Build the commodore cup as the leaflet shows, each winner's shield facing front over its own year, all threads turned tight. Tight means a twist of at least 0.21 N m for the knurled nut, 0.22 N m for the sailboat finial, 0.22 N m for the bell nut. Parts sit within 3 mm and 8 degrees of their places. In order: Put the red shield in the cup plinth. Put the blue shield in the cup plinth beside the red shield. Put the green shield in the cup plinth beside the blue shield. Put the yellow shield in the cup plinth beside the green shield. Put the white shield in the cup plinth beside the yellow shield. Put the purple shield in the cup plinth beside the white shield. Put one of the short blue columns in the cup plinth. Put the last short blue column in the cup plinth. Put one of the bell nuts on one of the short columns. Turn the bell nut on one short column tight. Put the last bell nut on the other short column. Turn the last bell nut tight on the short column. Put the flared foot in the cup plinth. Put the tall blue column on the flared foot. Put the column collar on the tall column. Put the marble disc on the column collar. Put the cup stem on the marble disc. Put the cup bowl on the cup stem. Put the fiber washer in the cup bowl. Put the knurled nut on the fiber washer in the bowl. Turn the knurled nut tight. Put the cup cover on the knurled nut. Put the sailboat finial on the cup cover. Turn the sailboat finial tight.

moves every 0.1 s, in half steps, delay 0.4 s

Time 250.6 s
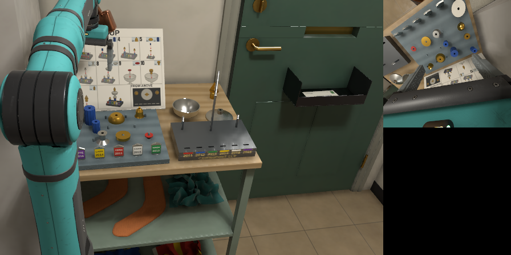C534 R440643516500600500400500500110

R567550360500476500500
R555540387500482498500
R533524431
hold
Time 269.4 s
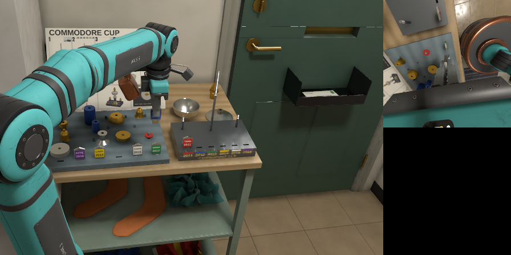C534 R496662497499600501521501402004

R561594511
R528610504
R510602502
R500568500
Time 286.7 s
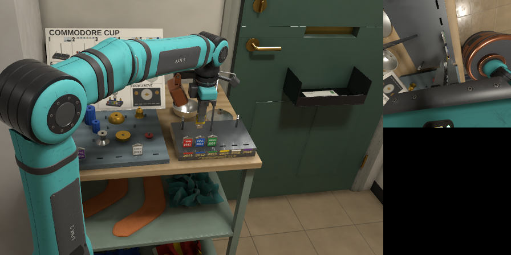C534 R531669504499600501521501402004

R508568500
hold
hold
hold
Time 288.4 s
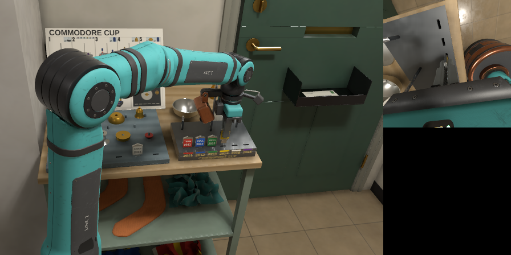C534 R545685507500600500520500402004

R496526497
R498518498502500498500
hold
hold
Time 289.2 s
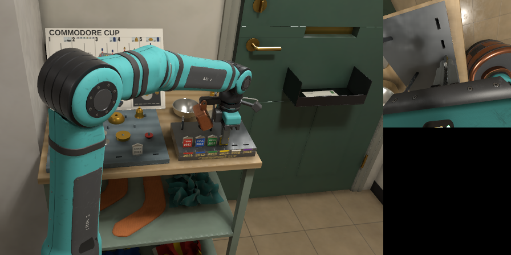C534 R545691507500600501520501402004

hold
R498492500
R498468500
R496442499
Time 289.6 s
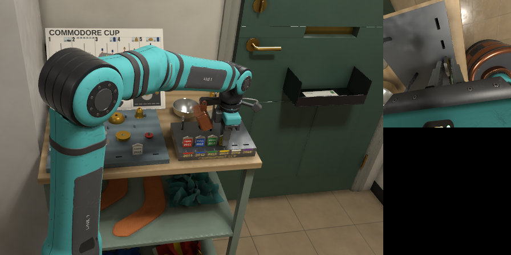C534 R545692507500600500520500402019

R489420496
R475418493
R436440485
R394466478
R363488471
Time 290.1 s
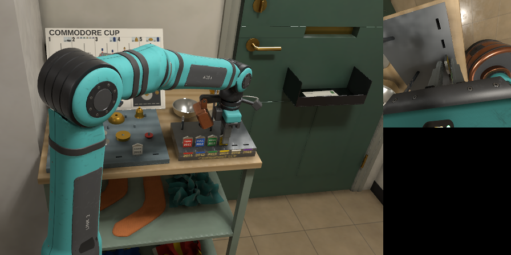C534 R545686507500600500520500402019

R351496469502498500500
R349502469
R347506468
R347510467500498502500
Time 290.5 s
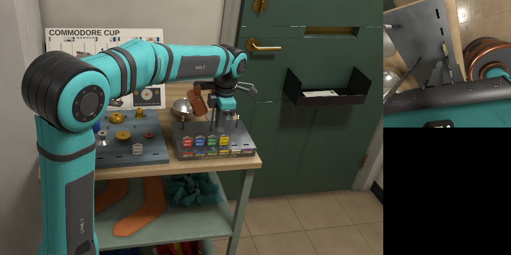C534 R537678505501600500520500402019

R349514467
R351518468
R357522470
R383528474
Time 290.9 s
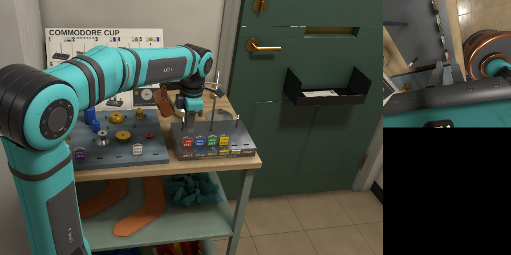C534 R509678500501600501521500402019

R414532481500498502500
R451526489
hold
R492504498
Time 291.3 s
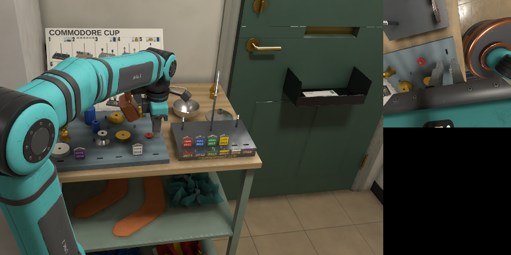C534 R485681495501600500522500402019

hold
hold
hold
hold
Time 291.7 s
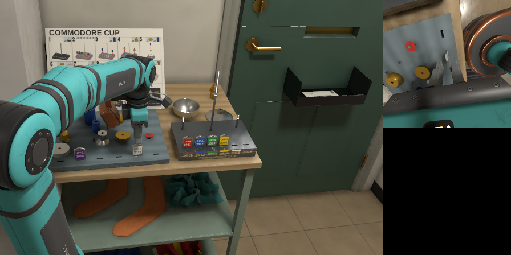C534 R477685493501600500523500403019

R500498498
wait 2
R500518498
R502538499
R502554499
R502554499
R500540498
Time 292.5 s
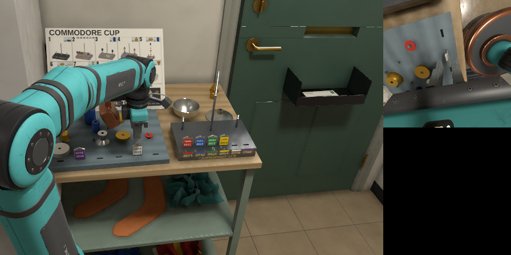C534 R477686493500600500523500403019

R500522498
R500508498502500500500
hold
hold
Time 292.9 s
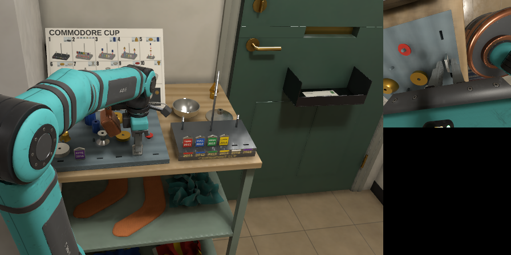C534 R477695493500600500523500403019

R499498498500500500481
hold
hold
hold
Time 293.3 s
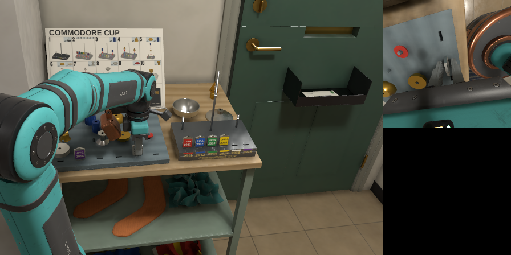C534 R477696493500600500523500403019

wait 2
R500464498
R508430500
R537402507
R571394512
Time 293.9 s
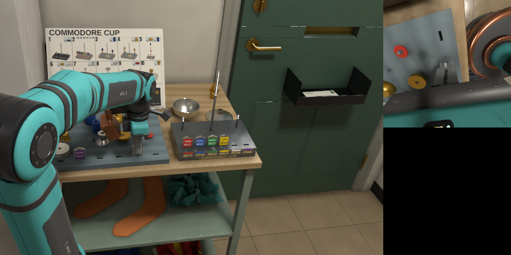C534 R477696493500600500523500403004

R602400520
R620410522500502500500
R634432525
R644452527
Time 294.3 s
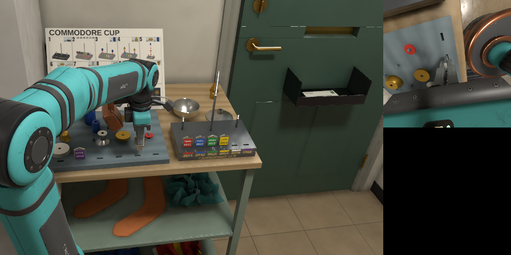C534 R480685493500600501523501403004

R653474529
R659488530498502498500
R661496530
R661500530
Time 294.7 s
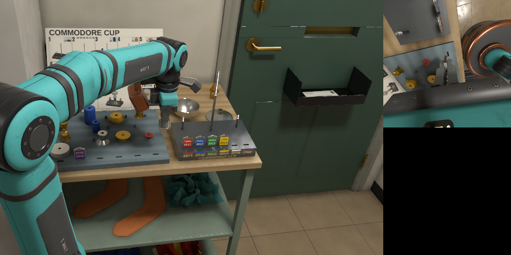C534 R502671498499600501522501402004

R661500531
R657504530
R634528525
R602556518501502496500
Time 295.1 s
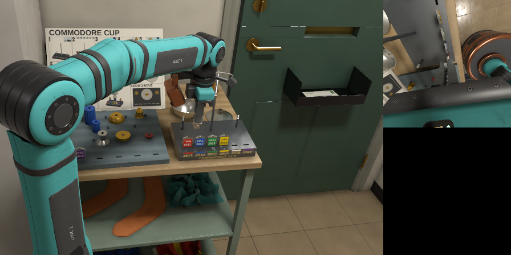C534 R528669503499600500521500402004

R559580509
R528586504
R508564500
R500534500500500500500
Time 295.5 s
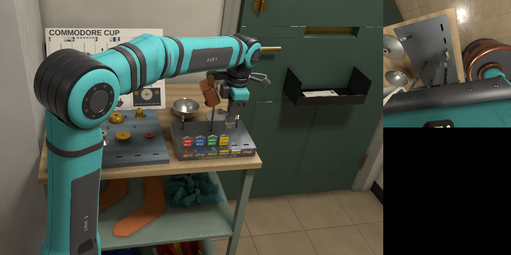C534 R552673508499600500521500402004

R498510500
hold
hold
hold
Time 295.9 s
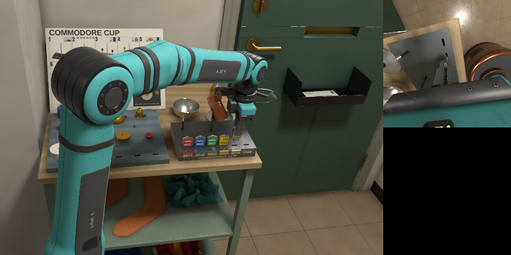C534 R555684509500600500520500402004

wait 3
R496496497
hold
hold
R496504499
R496512499
R496520499
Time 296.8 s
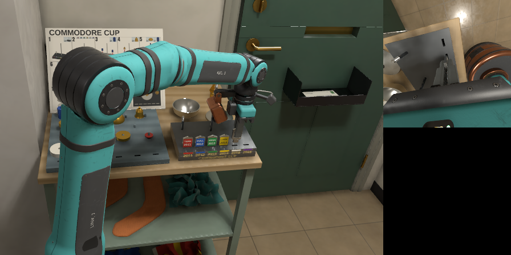C534 R555685509500600500520500402004

R496524499
R498526500
R498526498
R498524498
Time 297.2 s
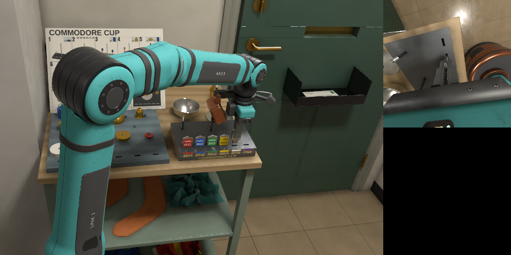C534 R555687509500600500520500402004

hold
hold
hold
R496500497500500500515
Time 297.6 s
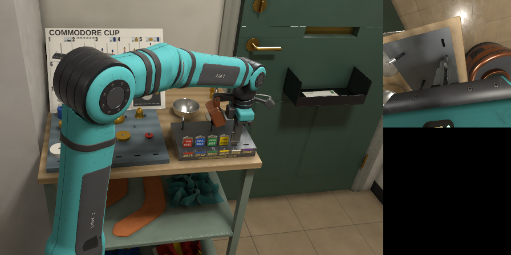C534 R555690509500600500520500402004

hold
hold
hold
R498492498
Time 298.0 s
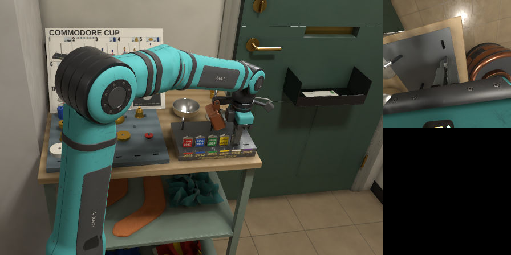C534 R555691509500600500520500402010

R498466500
R494436499
R479418494
R455418489
R412444480
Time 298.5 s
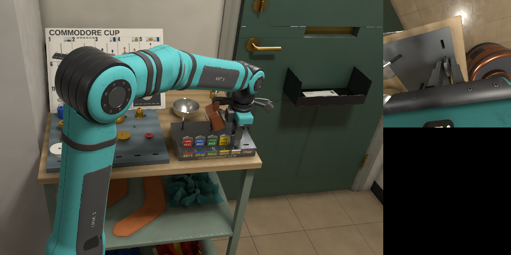C534 R555691509500600500520500402019

R373468472
R344488466
R334496464
R332498463500498502500
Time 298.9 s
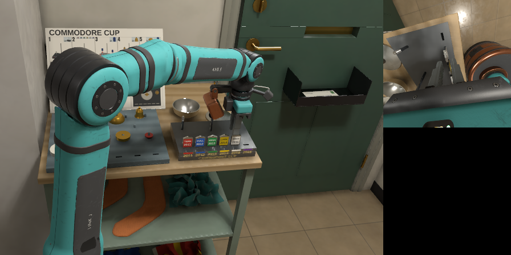C534 R549679507500600500520500402019

R332500463
R332500463
R330500462
R330502461
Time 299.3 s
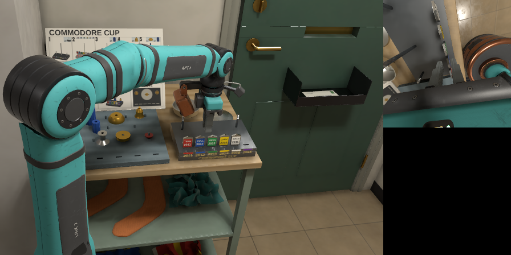C534 R523677502501600500520500402019

R332506462
R332508464502498502500
R332510464
R332512464
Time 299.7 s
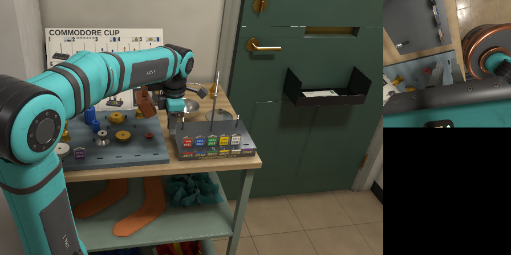C534 R495678496501600500521500402019

R332512463
R336512464
R342514465500498502500
R367520470
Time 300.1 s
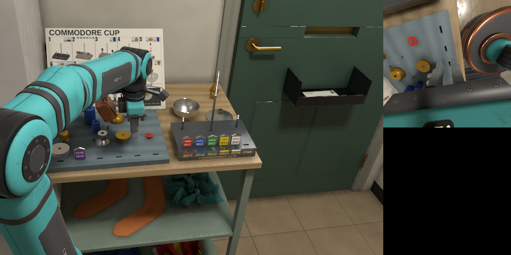C534 R468679490501600500522500402019

R397528477
R436524485
hold
hold
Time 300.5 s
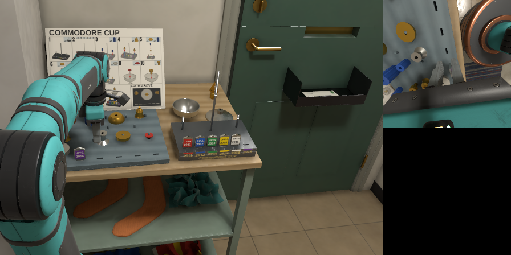C534 R442682485501600500522500403019

hold
hold
hold
hold
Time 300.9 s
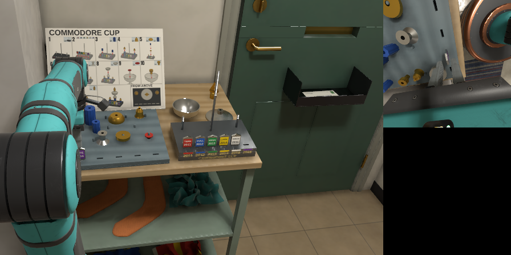C534 R434685483501600500523500403019

R502500499
hold
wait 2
R500518498
R500536498
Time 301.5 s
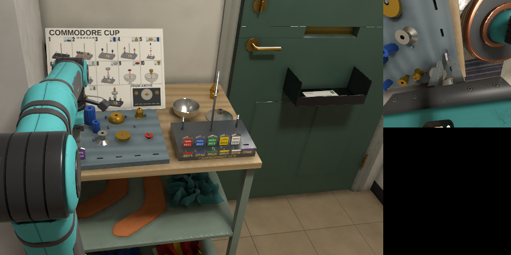C534 R434685483500600500522500403019

R500552500
R500554500
R500540498
R500524498
hold
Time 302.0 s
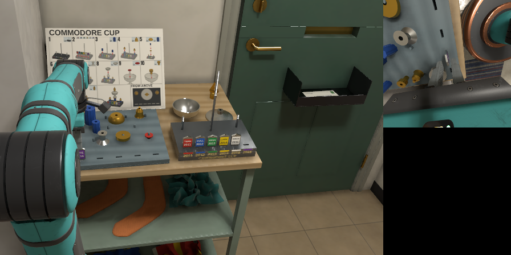C534 R434689483500600500522500403019

hold
hold
R500498498500500500481
hold
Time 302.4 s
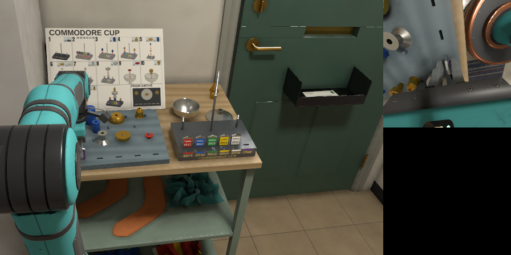C534 R434696483500600500522500403019

hold
hold
hold
hold
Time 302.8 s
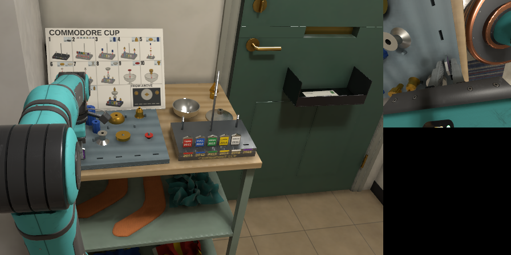C534 R434696483500600500522500403005

R502466499
R510438500
R543424508
R587432516
R622446524500502500500
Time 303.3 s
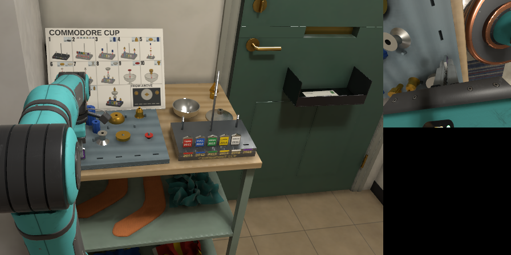C534 R434695483500600500522500403004

R641454529
R649456530
R651458528
R653458529
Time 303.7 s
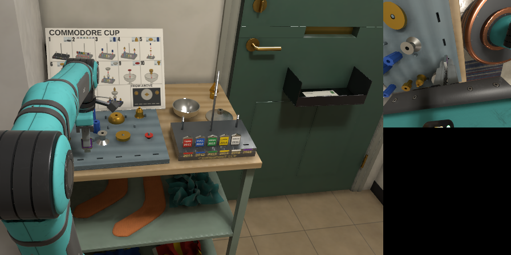C534 R445684486499600500523500403004

R653458529
R653460528
R653462530
R653470530
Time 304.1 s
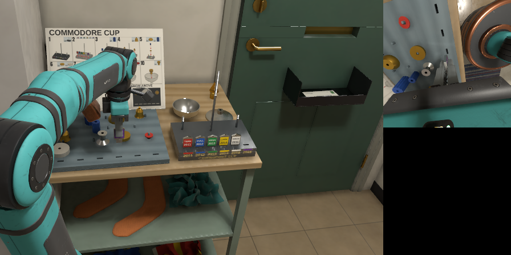C534 R469677491499600500522501402004

R655476531500502498500
R655486531
R657490529
R657496530
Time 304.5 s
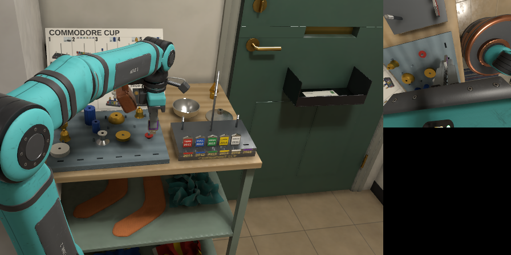C534 R494671496499600500522501402004

R657498530
R657500530
R657500530499502496500
R657500530
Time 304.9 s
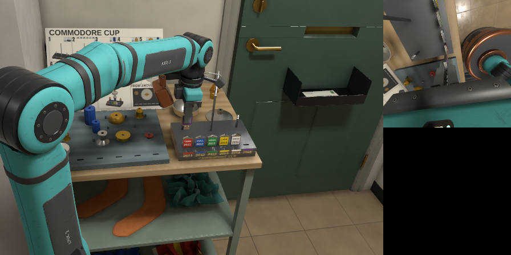C534 R520669501499600501521501402004

R651504531
R626530525
R594558520
R555580512
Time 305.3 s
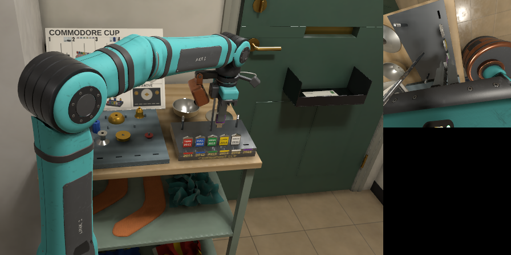C534 R546669507499600500521500402004

R525584505
R506562499
hold
hold
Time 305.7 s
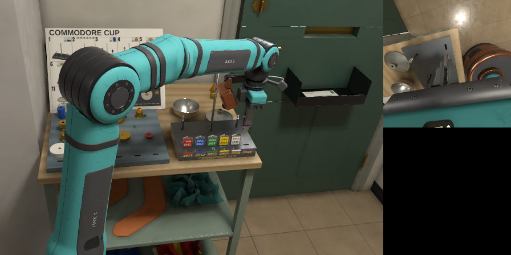C534 R563675510500600500520500402004

hold
hold
hold
hold
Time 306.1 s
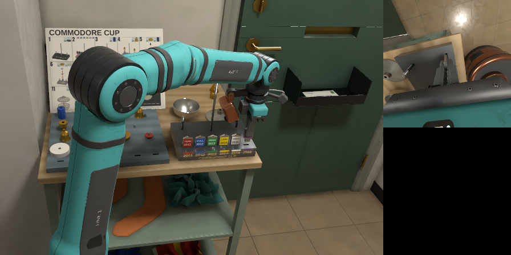C534 R565685511501600500520500402004

R496496499
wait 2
R496504499
R496512499
R498520500
R498524500
R498526498
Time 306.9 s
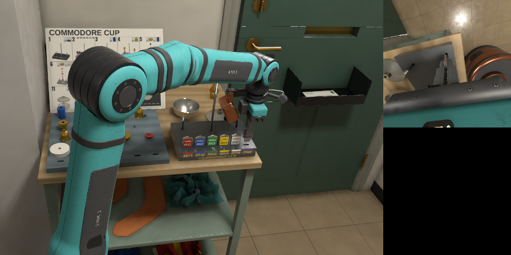C534 R564685511500600500520500402004

R498526498
R498518498
hold
hold
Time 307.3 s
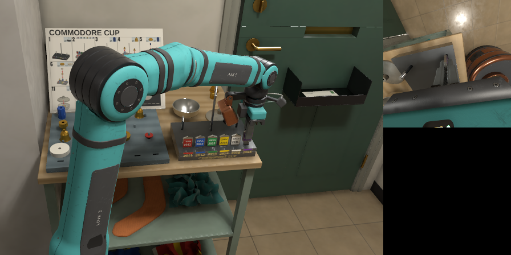C534 R564688511500600500520500402004

R498500500500502500515
hold
hold
hold
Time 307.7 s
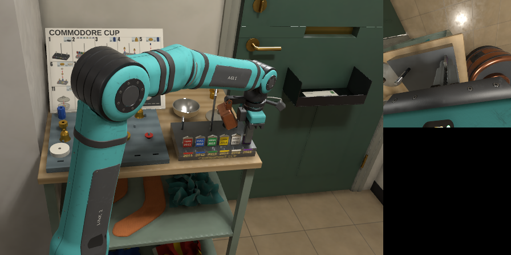C534 R564691511501600500520500402004

R498492498
R498468498
R496440497
R483420495
R464418489500504500506
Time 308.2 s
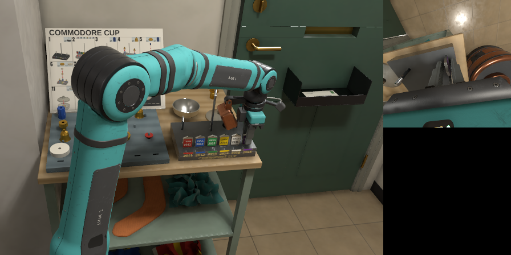C534 R564692511500600500520500402019

R423440478500510500500
R386466469500518500505
R355486468500520500500
R342496474500522500504
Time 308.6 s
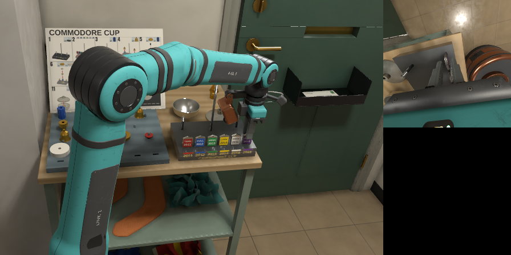C534 R563683511500600500520500402022

R338498487502522502500
R338498498502524502504
R335498505500524502500
R336498510500524502504
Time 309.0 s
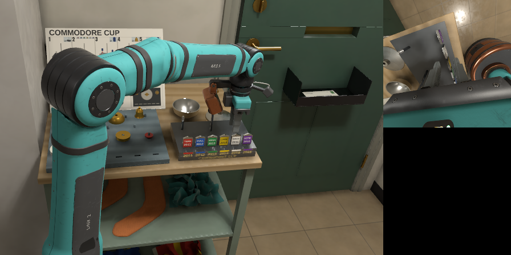C534 R545677506501600500510500401034

R336498514500522502500
R337498520500522502500
R340498531500522502500
R344498542500524502500
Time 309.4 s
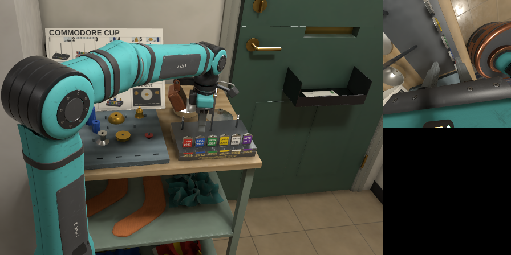C534 R518677506501600500497500400042

R345500549500524502500
R347504552502522502500
R344512544502522502500
R344518535501522504500
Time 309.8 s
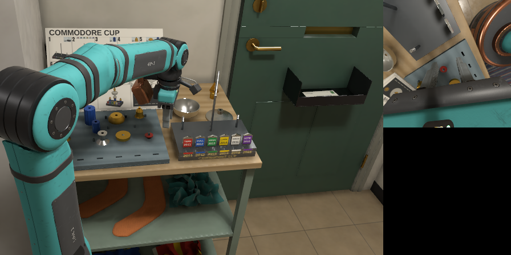C534 R492677510501600500484500401042

R343524526501524504500
R349530519501522504500
R372536512501518502500
R403538506501514502500
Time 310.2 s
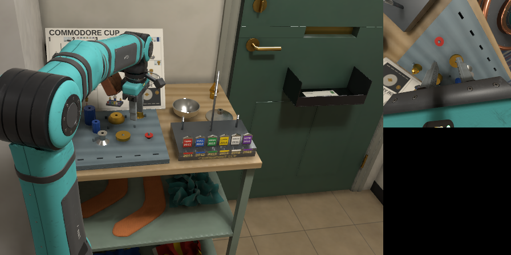C534 R467678518501600500471500404042

R443530505
hold
hold
hold
